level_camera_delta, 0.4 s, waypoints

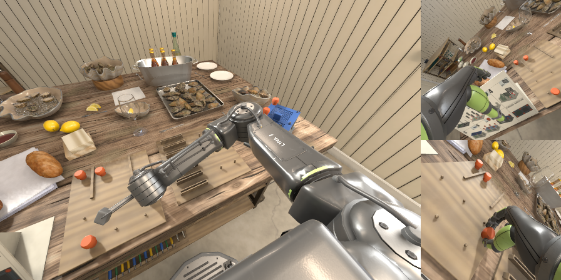R -220 506 236, 0 100 3, -67 -2 74, 27, tips 15 23 125, 24 65 126, 6 67 126, -10 40 66, -22 39 59. L -513 221 48, 0 100 1, 42 1 -91, 96, tips 15 12 123, 21 -106 124, 4 -106 125, -13 -107 122, -28 -104 102. Base. Camera 545, 0 71 71, 100 0 0

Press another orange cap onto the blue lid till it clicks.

R500486500500500500482t503526491i498488495m500489495r500500496l501500497 L500500500 B500500500
